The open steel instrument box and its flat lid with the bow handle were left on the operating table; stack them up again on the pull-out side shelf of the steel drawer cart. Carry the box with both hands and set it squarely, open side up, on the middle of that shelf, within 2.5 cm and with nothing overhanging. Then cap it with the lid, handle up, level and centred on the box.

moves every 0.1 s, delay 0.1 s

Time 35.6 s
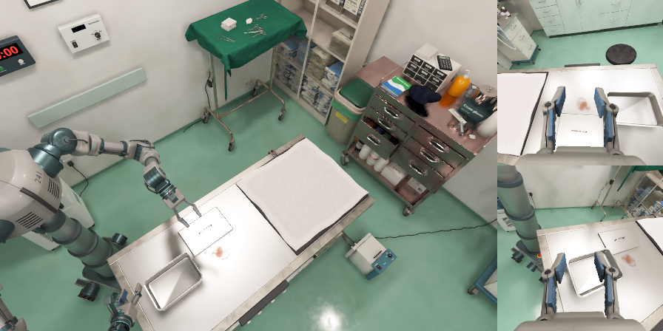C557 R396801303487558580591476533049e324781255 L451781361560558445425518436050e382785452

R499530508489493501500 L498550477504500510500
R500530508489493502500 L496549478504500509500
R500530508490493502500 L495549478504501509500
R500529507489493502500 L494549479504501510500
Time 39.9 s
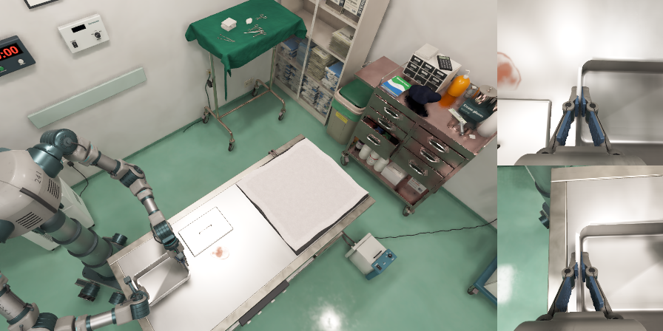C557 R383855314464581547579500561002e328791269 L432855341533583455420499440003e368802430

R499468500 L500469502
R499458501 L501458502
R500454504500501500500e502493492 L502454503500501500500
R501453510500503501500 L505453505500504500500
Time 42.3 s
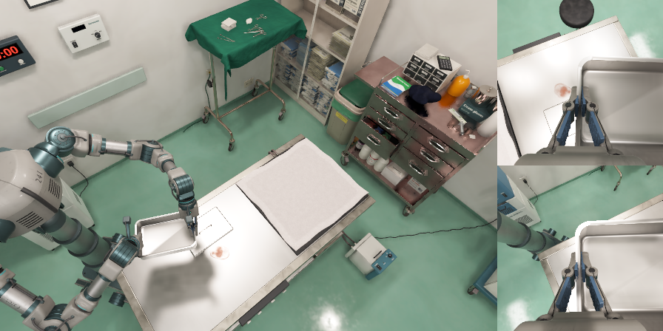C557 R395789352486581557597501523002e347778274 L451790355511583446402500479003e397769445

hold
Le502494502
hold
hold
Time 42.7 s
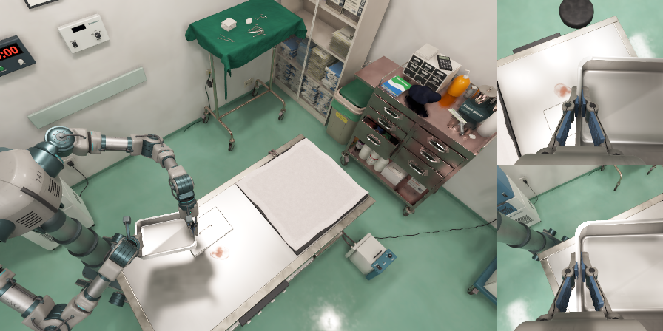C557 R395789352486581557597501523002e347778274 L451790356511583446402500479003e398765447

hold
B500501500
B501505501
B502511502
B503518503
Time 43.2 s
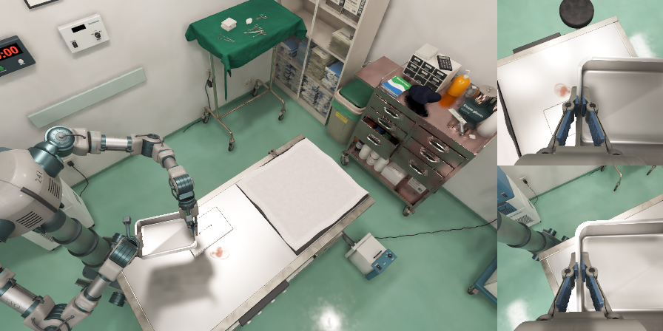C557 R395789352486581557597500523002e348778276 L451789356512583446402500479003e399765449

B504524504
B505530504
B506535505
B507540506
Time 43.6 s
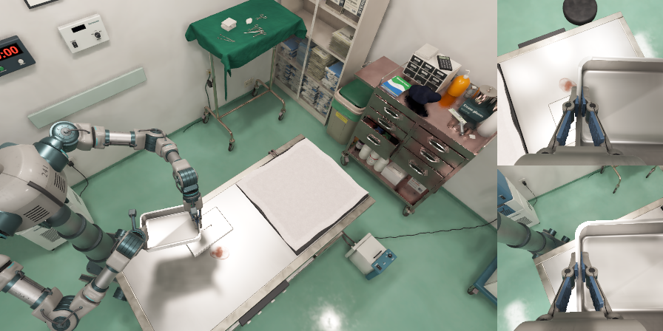C557 R401789363486581557597500524002e355778288 L457789368512583446403500478003e404765462

B507545507
B508549508
B509553509
B510556509
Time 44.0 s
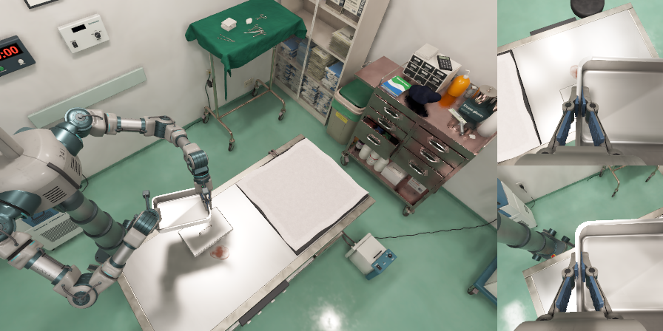C557 R410789384484581556597501526002e367778309 L466789390513583446403500475003e411765484

B510561510
B510564510
B510567511
B511568511
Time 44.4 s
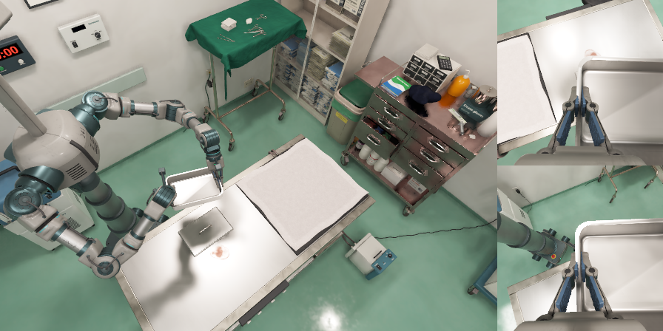C557 R422789412483581556596501529002e381778336 L478790419515583447404500472003e420765512

B512570511
B512572512
B511573512
B512573512
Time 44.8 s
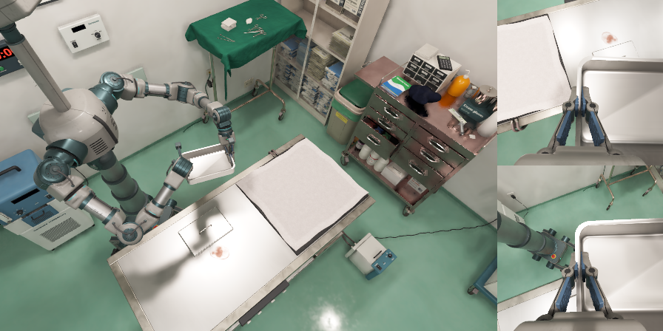C557 R435789444480581555595501532002e396778366 L490790454517583447405500469003e429765544

B512572511
B511572511
B511571512
B511569511
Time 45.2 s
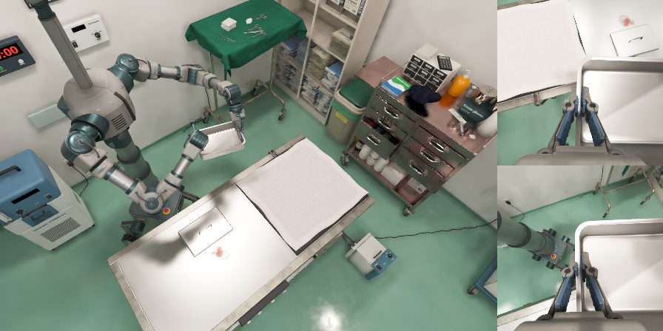C557 R446789478479581554593501536002e411778398 L501790489519583448406500466003e437765577

B511567511
B511565510
B510561510
B509558509
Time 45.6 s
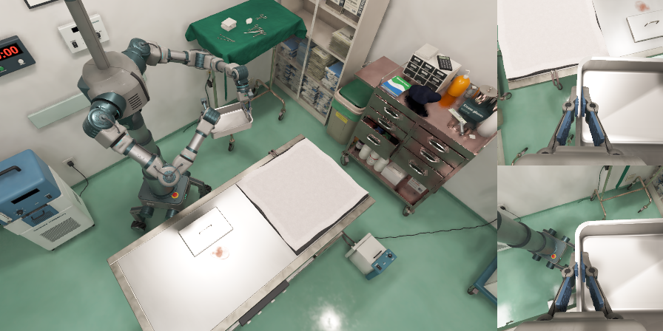C557 R456789509477581553592501539002e422778427 L511790522520583448407499463003e444765607

B509555509
B508550508
B508545507
B507540507
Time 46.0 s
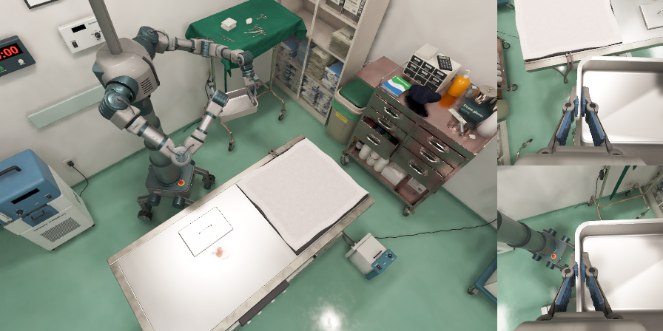C557 R463789534475581553591501541002e431778450 L517790549522583449408499460003e448765630

B506535506
B505530505
B504525504
B503519503
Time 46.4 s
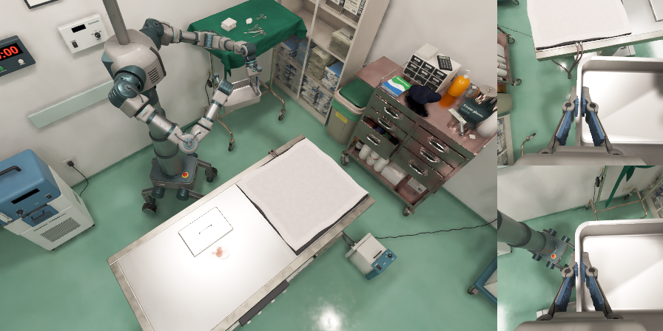C557 R467789550475581552590501543002e436778464 L521790565523583449409499459003e451765644

B502513502
B501507501
B503502502
B513499508
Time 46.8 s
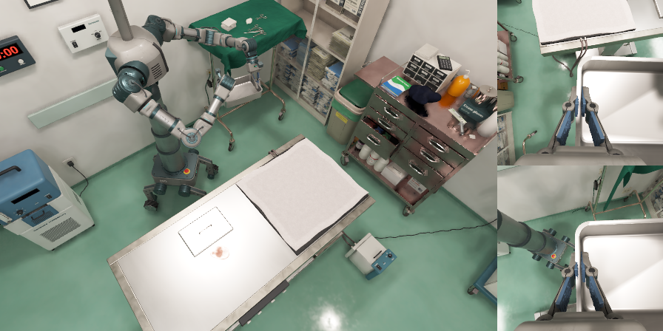C557 R468789555474581552590501543002e438778467 L522790571523583449409499458003e451765648

B527498517
B540499525
B551499532
B558499536
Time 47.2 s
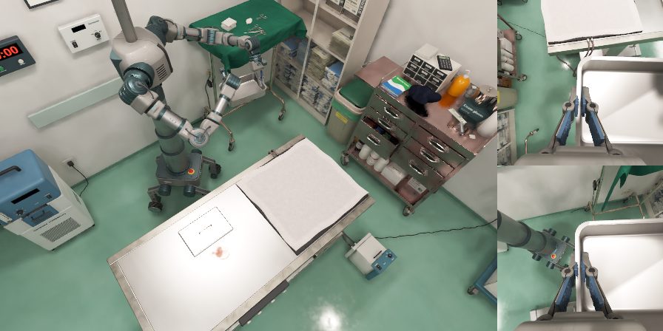C557 R480789557472581551588500548002e460778471 L533789576526583451412500453003e460765651

B559499537
B555499535
B549498531
B539498524
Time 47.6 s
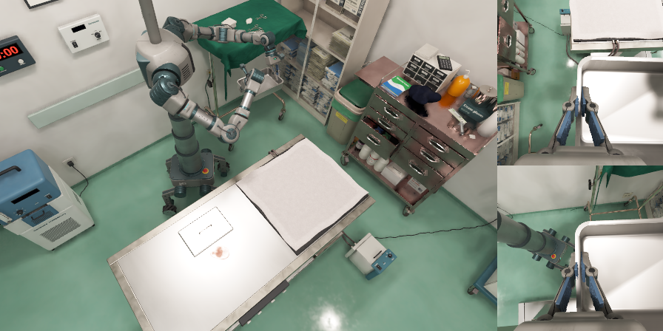C557 R505790568466581547582501557002e492778478 L556790592531583454417499444003e473765658

B525499516
B510499507
hold
hold
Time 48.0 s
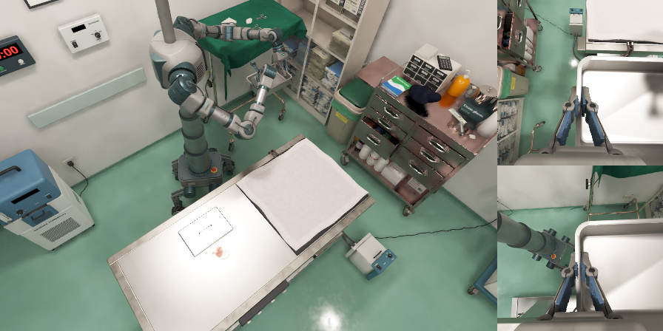C557 R513790572464581546579501561002e500778481 L563790599532583455420499441003e476765660

hold
hold
hold
hold
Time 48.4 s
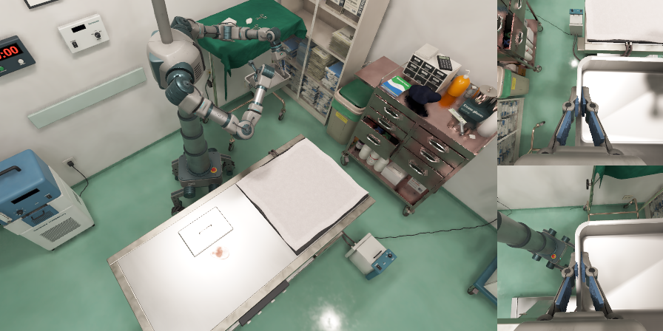C557 R512789571464581546579501561002e500778481 L562790598533583455420500441003e476765660

hold
hold
B502500502
B508499506
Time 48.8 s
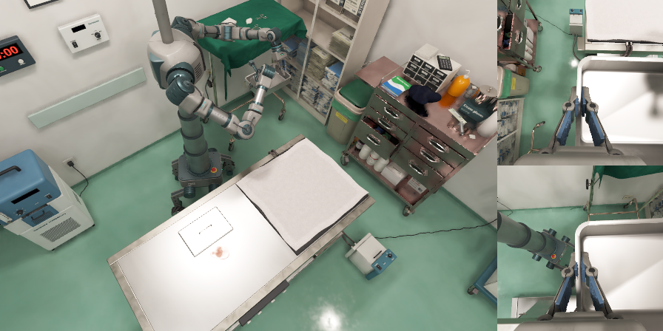C557 R512789572464581546579501561002e500778481 L562789598533583455420500441003e476765660

B516499512
B525499519
B533499526
B541499532
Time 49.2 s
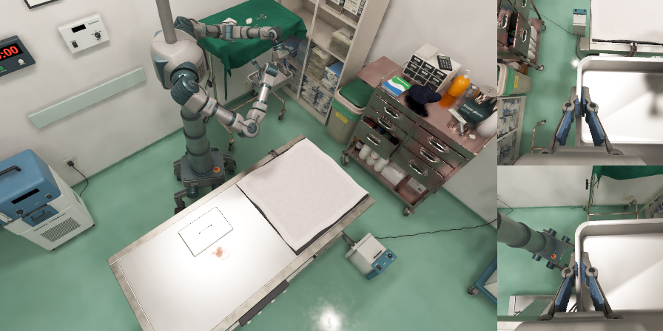C557 R519789576462581544577500564002e514778486 L567789605535583457422500437003e480765664

B549499537
B555498541
B560498546
B563499549
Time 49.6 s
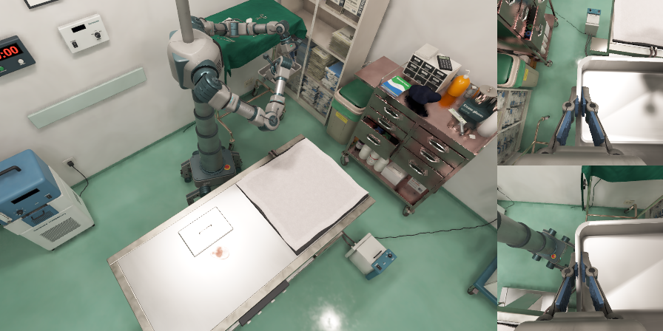C557 R537789590457581540569501573002e544778501 L582789624540583461430500428003e489765673

B567499551
B569499553
B570500554
B570500554
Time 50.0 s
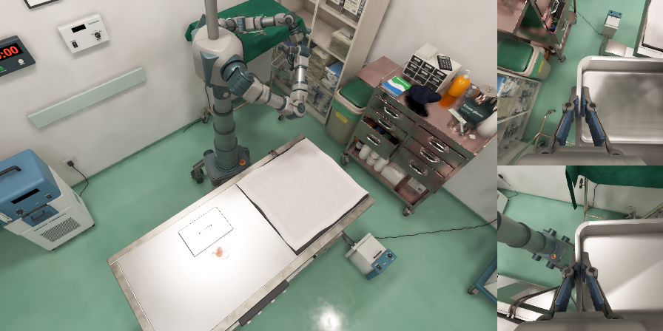C557 R559789611451581533556501583002e580778525 L598790652545583468442500418003e498765686

B569499553
B566499551
B564499549
B558499545
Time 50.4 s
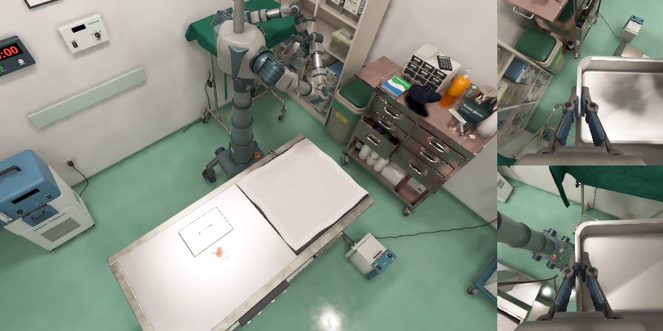C557 R577789637447581524543501591002e611778554 L609790683550583475456500410003e504765701

B553499541
B547499536
B540498531
B532498526
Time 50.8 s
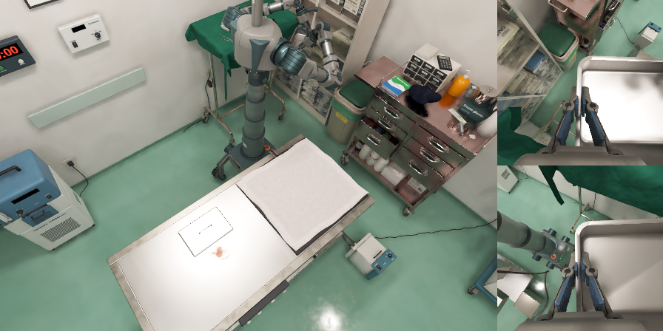C557 R587789658444581518531501595002e630778578 L613790708552583481467499406003e507765711

B524499519
B516500512
B507500505
B505498496
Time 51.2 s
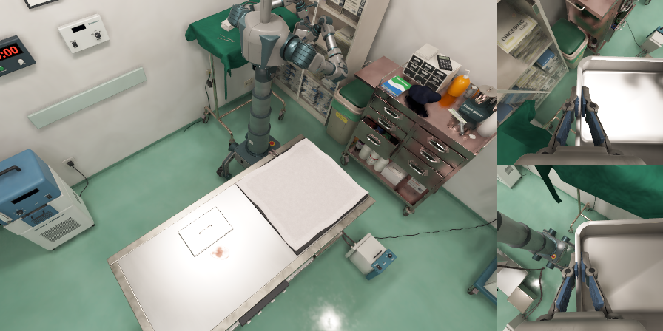C557 R591789667443581515526501596002e636778587 L614790718553583484472499404003e508765715

B511496485
B521492472
B531489460
B540485450
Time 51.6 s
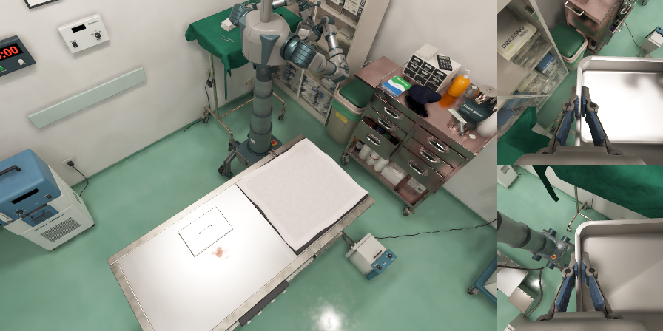C557 R599789666445582518532500595002e644778582 L626789715553583481466500406003e527765720

B547482440
B552480433
B555479428
B558477425
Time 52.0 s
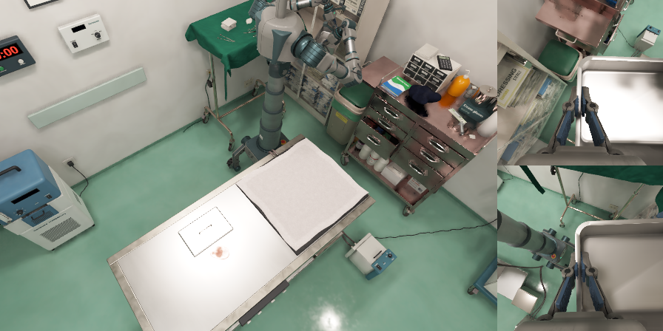C557 R634789660449581528549501587002e661778568 L670790703548583471449499414003e574765726

B558477424
B556478426
B554479429
B550481435
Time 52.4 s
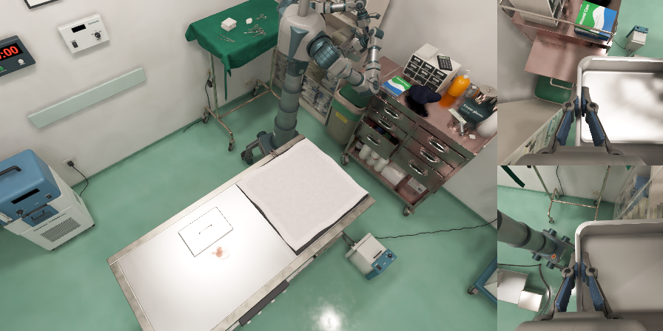C557 R672789643456581539568501574002e677778548 L716790678540583461431499427003e627765722

B544483443
B536486453
B527490464
B518494476
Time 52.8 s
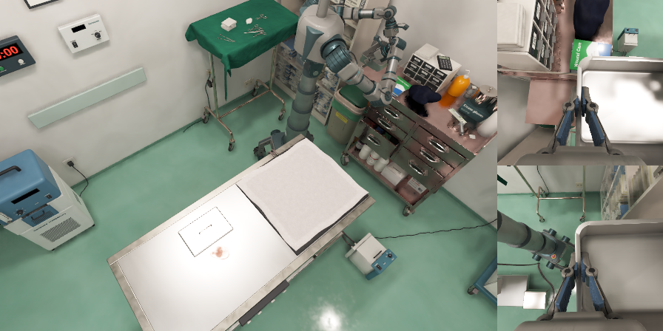C557 R697790626463581546579501562002e685778534 L746790653533583456420499439003e661765714

B508498489
hold
hold
hold
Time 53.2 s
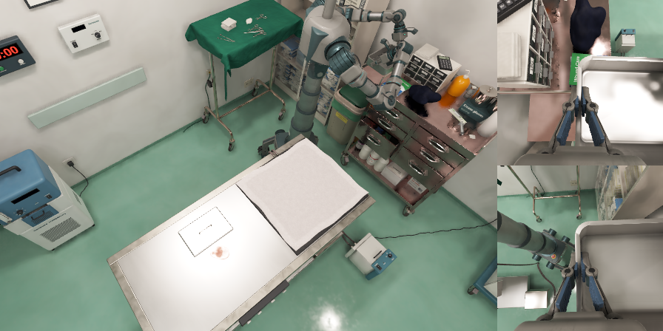C557 R700789622465581547581501559002e686778533 L750790648532583455419500442003e665765712

hold
hold
hold
hold
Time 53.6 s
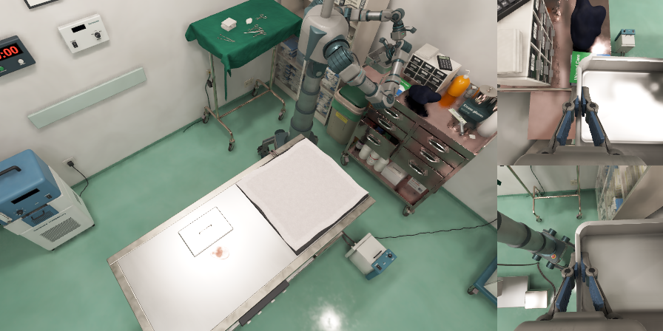C557 R700789624465581546580501559002e686778533 L750790649532583454419499442003e665765712

hold
hold
hold
B504501499
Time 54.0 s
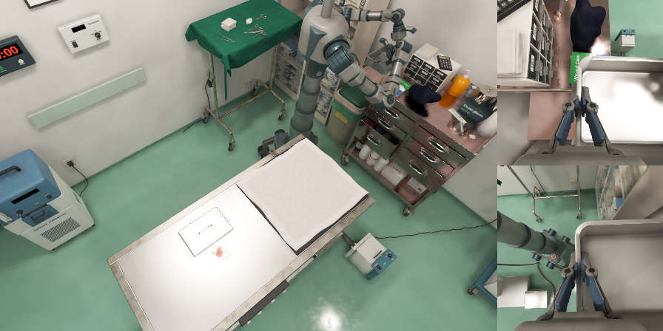C557 R700789623465581547580501559002e686778532 L750790649532583455419500442003e665765712

B510503498
B511504497
hold
hold
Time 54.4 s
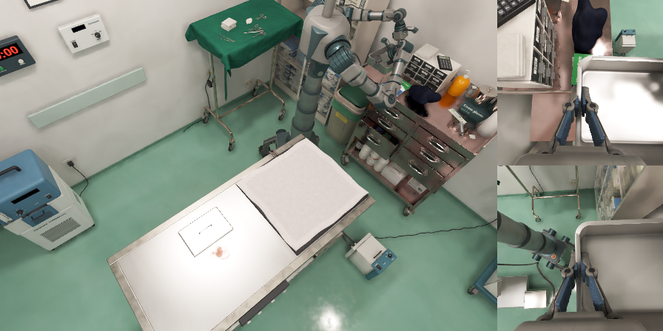C557 R703789624465581547581501559002e689778533 L754790649532583454418500442003e669765713

hold
hold
hold
hold
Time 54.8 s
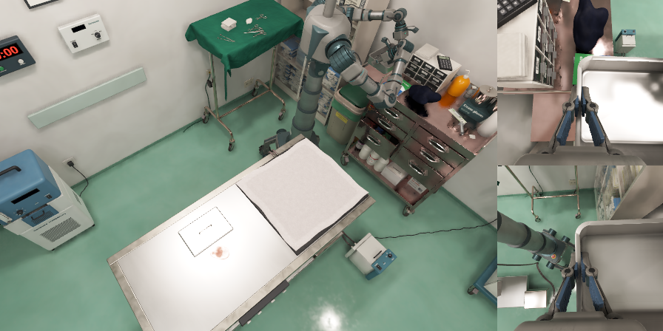C557 R702789624465581547581501559002e689778533 L753789649532583454418500442003e669765713

hold
hold
hold
R500508511 L498508512
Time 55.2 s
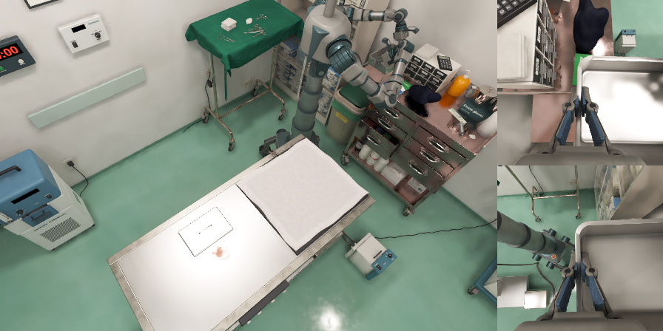C557 R703789624465581547581501559002e689778533 L753790649532583454418500442003e669765713

R502520525 L499520525500500500500
R503528535 L500529536500499500500
R504531539500500499500 L501532540
R506533538500499499500 L503534540
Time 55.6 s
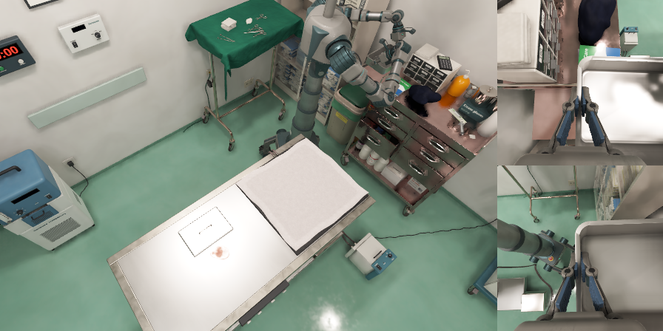C557 R704799635464581547580501560002e688781544 L754799661532583454419499442003e663767718

R509534534 L505534536501499500500
R511531526 L509532528
R514529520 L511530521
R516527515 L514528516
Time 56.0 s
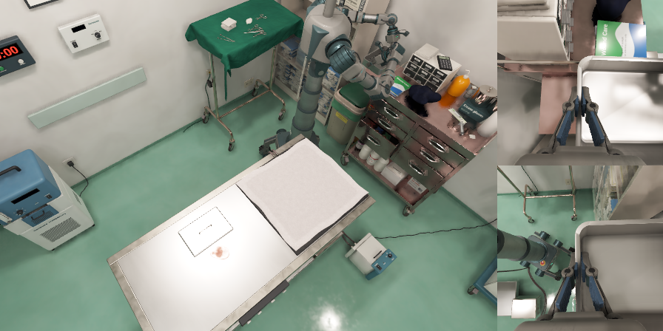C557 R708814650464581547580501561002e687781557 L758814676533582454419499441003e662770717

R517528513 L516529514
R518528512 L517529513
R518526512 L516527513
R512522508 L511524509
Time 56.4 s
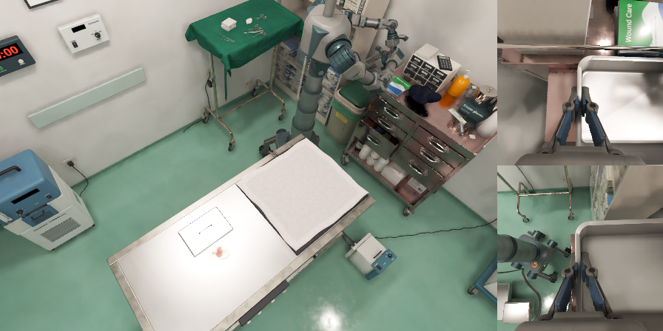C557 R716827656463580547580501561002e687778568 L766827682533582454419499441003e669771708

R506519504499501498500 L505520505
R502514500 L501515502
R500510498499500499500 L498511499
R499504498
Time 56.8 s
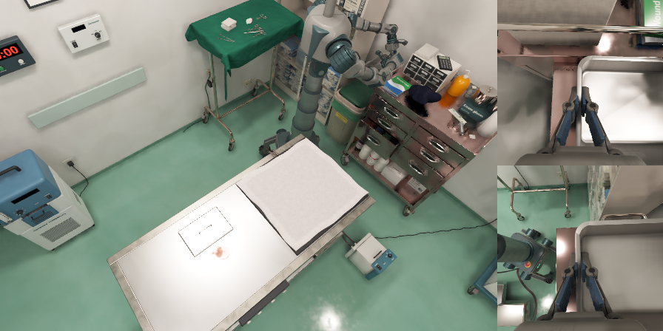C557 R720836659464581547580500560002e686777574 L769836685533583454419499441003e673771702

L497500499
hold
hold
R498499498 L497498499
R498498498499500499534 L497498499501500500534
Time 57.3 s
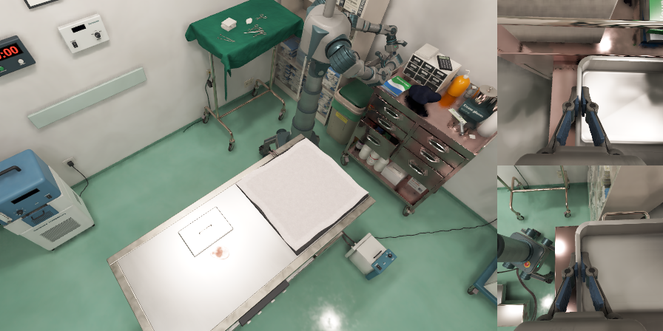C557 R720836659464581547580500560002e686776574 L769837685533583455420500441003e673771702

hold
L498497499
R499498498500500500500
R499498498 L498497498
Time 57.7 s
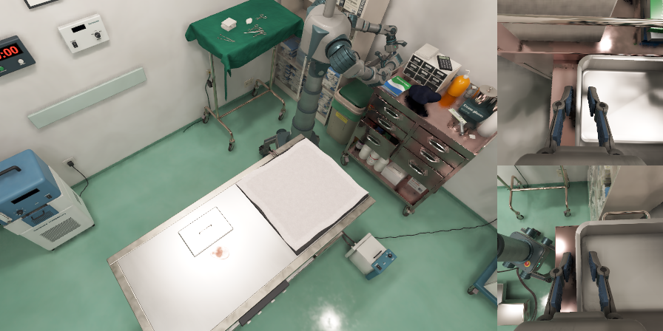C557 R720836659465581546580500560040e686776574 L769837685533583455420500440040e673771702

hold
R498495499 L498495498
R498482499 L498482497
R498467498e505497494 L498467496
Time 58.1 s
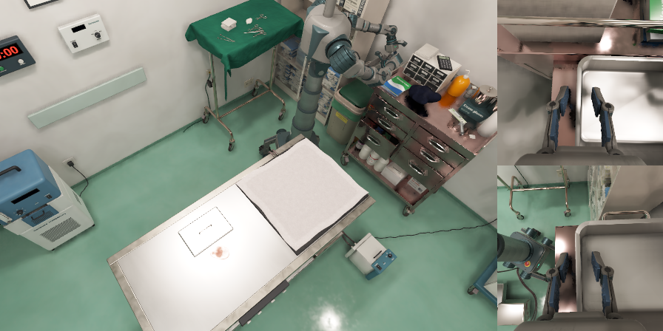C557 R720835659465581546580500560040e686776573 L769836685533583455420500441040e672771704

R496458497 L495458491
R492458496 L490457482
R487465494 L482465470
R483474491 L474474460e486506511
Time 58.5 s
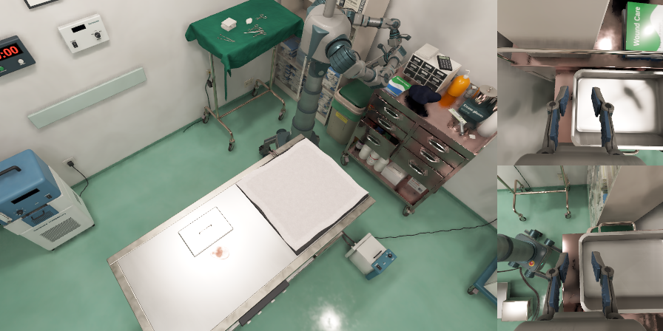C557 R718819658465582546580500560040e689776566 L766819680534583456420501440040e667769713

R481479489 L469477456499501500500e485508509
R481480489 L468474458498501499500
R481481490 L465469465496502498500
R483482491 L463464474495503498500
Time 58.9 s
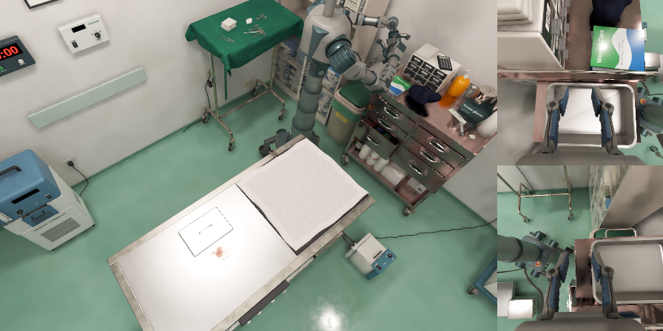C557 R710810654465582546580500560040e689778559 L753809662534582454419501441040e659771718

R485485492 L462460485493503497500
R486488492 L461458494491503495500
R487490493 L461456500490504494500
R488491494 L462455502491505495500
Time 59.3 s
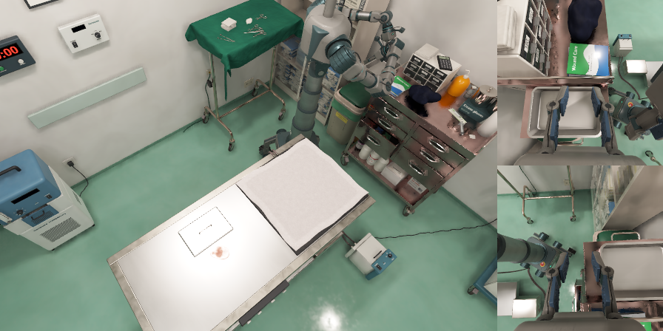C557 R704804651465581546580500560040e689779555 L737792658538574445417500444040e647767729

R488491494e497504497 L463455502491504495500
R489491493 L464457502490504495500
R491491493501500500500 L469463502492504495500
R492493495 L476471501494503496500
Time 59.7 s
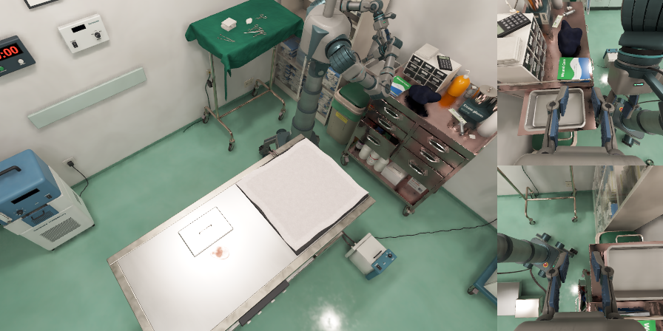C557 R699801648465581546580500560040e688781552 L721773659540564434414500448040e635760739

L487482499496502498500
hold
R500499498
L500499499
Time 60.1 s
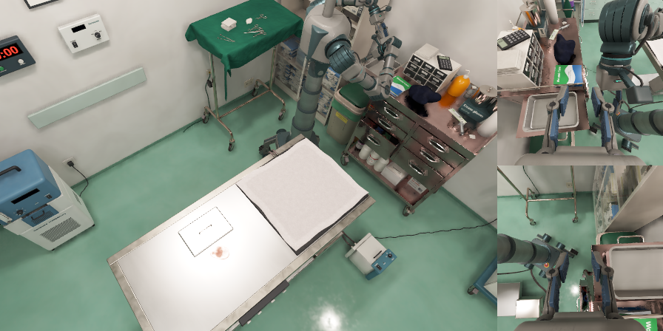C557 R698800648465581547580500560040e688781552 L717768660540559430413500450040e632758740

B499500501
R498498499 B493502508
B482505522
B469508538
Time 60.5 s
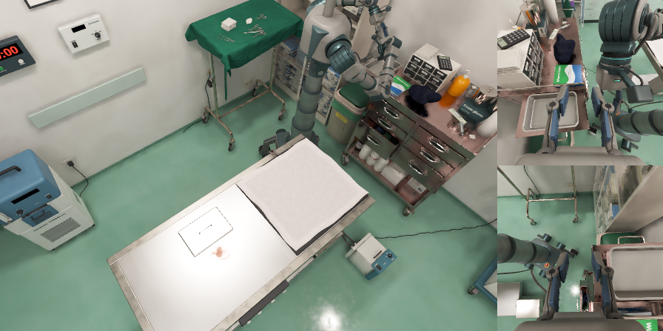C557 R696800649464581546579500562040e686781555 L715768661541560431414500449040e623757741

B458510551
B449512561
B444512568
B442512570
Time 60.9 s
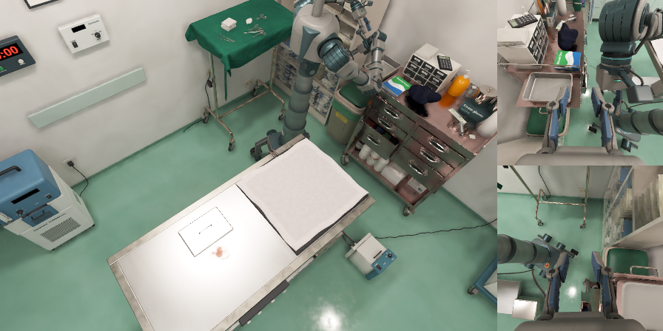C557 R667800665457581540568500574040e672781571 L683768680552560439424500435040e577757744

B444511567
B449510561
B458508551
B469507538
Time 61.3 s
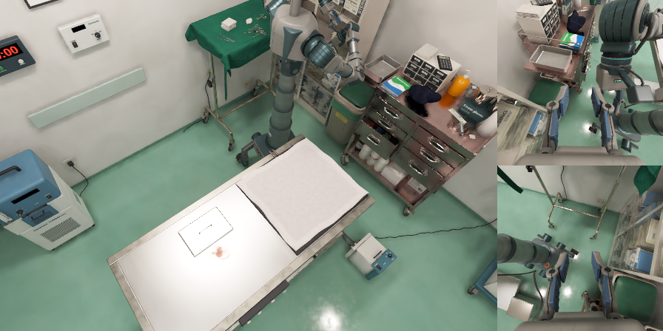C557 R630800677451581530552500585040e655781584 L642768696563559450438500422040e531758737

B482504523
B492502508
B492501497
B482503491
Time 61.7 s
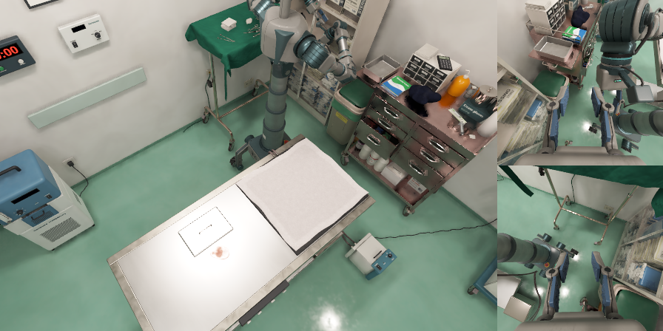C557 R619800678449581528547500588040e650781585 L631768697566559454442500418040e521758734

B470505487
B459506483
B450507480
B443508477
